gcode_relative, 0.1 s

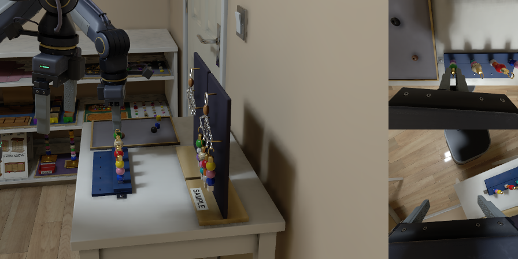R 377 -311 268, -11 2 -99, 30 95 -2, 110. L 484 64 92, 0 1 -100, -9 -100 -1, 11. Base. Camera 486 -1196 594, 15 91 -38, 99 -16 0

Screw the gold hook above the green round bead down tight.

T2 G91 G1 X0.0 Y0.0 Z0.0 A0.0 B0.0 C0.0 S24.1
